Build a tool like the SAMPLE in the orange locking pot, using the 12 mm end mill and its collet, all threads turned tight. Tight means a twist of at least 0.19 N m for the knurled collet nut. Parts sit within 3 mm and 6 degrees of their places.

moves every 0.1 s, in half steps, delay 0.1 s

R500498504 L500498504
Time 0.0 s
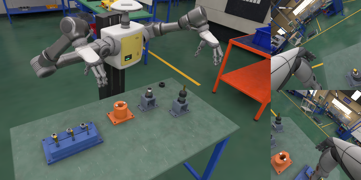C536 R461616435500600500573500432103t509490633i525612635m507613635r489613631e385627477 L601614487500600500427500568104t509510633i525388635m506387635r489387631e613593584

B498498500
B494491500
B488483500
B482474500
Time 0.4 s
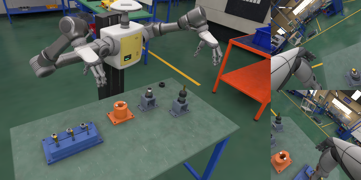C536 R459616435499600500573500432103t509490633i525612635m507613635r489613631e383627477 L599614486499600500427499568104t509510633i525388635m506387635r489387631e611593583

B477467500
B472460500
B469455500
B466450500
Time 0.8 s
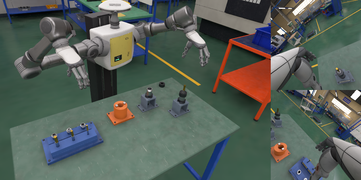C536 R439616430500600500573500432103t509490633i525612635m507613635r489613631e366628473 L579614482500600500427500568104t509510633i525388635m506387635r489387631e594593580

B463447500
B462446500
B462446500
B463447500
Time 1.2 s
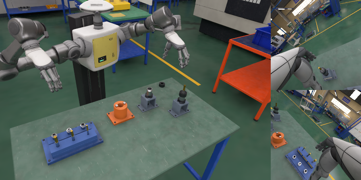C536 R411616424500600500573500432103t509490633i525612635m507613635r489613631e339627467 L551614476500600500427500568104t509510633i525388635m506387635r489387631e567593574

B465449500
B468453500
B471458500
B475465499
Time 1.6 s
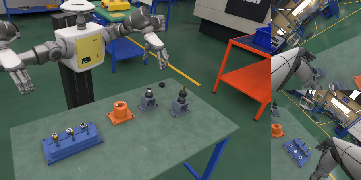C536 R388616419500600500573500432103t509490633i525612635m507613635r489613631e312627461 L528614471500600500427500568104t509510633i525388635m506387635r489387631e540593568

B480472499
B486480500
B492488500
hold
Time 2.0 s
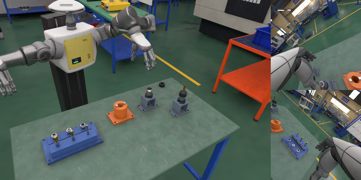C536 R371616416500600500573500432103t509490633i525612635m507613635r489613631e296627458 L511614468500600500427500568104t509510633i525388635m506387635r489387631e525593565

hold
hold
hold
hold
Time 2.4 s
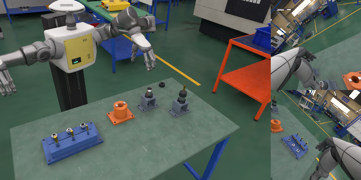C536 R372616416500600500573500432103t509490633i525612635m507613635r489613631e295627458 L512614467500600500427500568104t509510633i525388635m506387635r489387631e523593565

hold
hold
hold
hold
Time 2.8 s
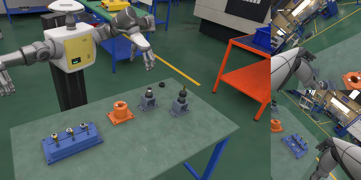C536 R371616415500600500573500432103t509490633i525612635m507613635r489613631e295627458 L511614467500600500427500568104t509510633i525388635m506387635r489387631e523593564

Lr500504501
Lr499525499
Li501500500r499561478
Lr500564450
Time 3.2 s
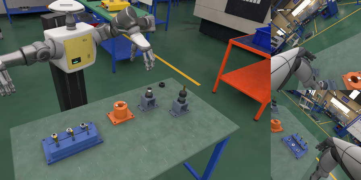C536 R371616416500600500573500432103t509490633i525612635m507613635r489613631e295627458 L511614467500600500427500568104t509510633i525388635m506387635r488403632e523593564

Lr502541444
Lr502511461
Lr501501488
Lr500500495
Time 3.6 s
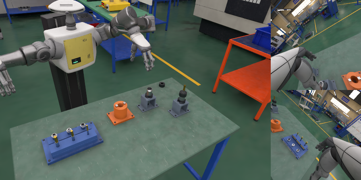C536 R371616416500600500573500432103t509490633i525612635m507613635r489613631e295627458 L511614467500600500427500568104t509510633i526388635m506387635r489457574e523593564

R502502502500498500500t500502501i500498501m500498500r500498500 L500500504t501496501i500503501m500502500r500500498
R508512501500494500500t501505501i500494501m500494500r500494500 L504508506500496500500t501492501i500507501m500506500
R518524499500488500500t501509501i500491501m500491500r500491500 L507516509500494500500t502490500i500510500m500509500
R526536498500480500500t502510500i500492499m500489500r500489500 L511522511500492500500t502489500i500510500m500511500
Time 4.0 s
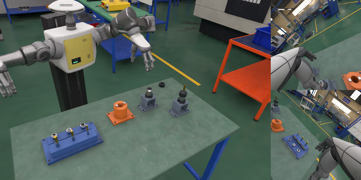C536 R372618415500600500575500433101t509492634i525609636m507611635r489611631e295628458 L511615468500600500426500567100t509506634i526391636m506390635r489457571e524594565

R532544497500476500500t502510500m500489500r500489500 L513526511500488500500t502490500i500509499m500511500
R537550495498474498500t501509500m500489500r500489500 L513532513500486500500t502490500i500509500m500511500
R539554495498472498500t502509500i500498499m500489500r500489500 L515538515500486500500t502490500i500510500m500511500
R539554495500470500500t502510500i500494500m500489500r500489500 L519542518500484500500t502490500i500511500m500511500
